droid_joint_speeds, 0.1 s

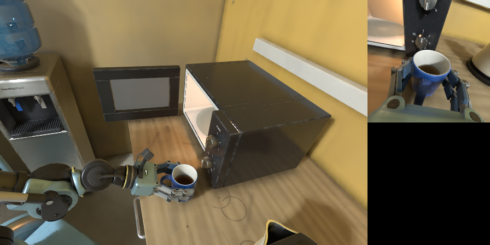R joints -59 -10 138 -42 28 45, 601 415 67, 72 59 -36, 63 -78 0, 78. Camera 735 88 590, -32 71 -63, 89 45 6

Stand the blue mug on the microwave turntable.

[-0.38, -0.18, -0.36, -0.40, 0.19, 0.45, 0.54]
